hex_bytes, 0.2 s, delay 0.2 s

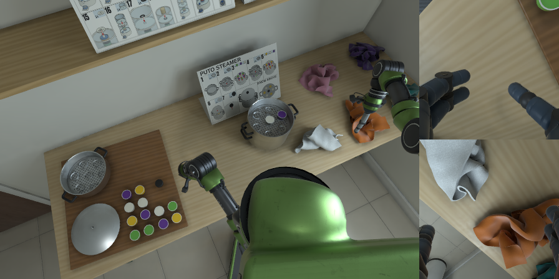R 613 950 563, 1 100 7, 21 -7 97, 126, tips 0 -75 146, 12 74 147, -12 74 147. L -106 1000 289, 9 100 -2, -94 10 31, 45, tips 0 31 145, 12 -30 147, -12 -31 147. Base. Camera 1131, -4 90 43, 100 5 0

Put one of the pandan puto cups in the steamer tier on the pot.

8008008008008008000008008008008008008008008008009979568A27F27F0762A58800800800800800800800800800800800800
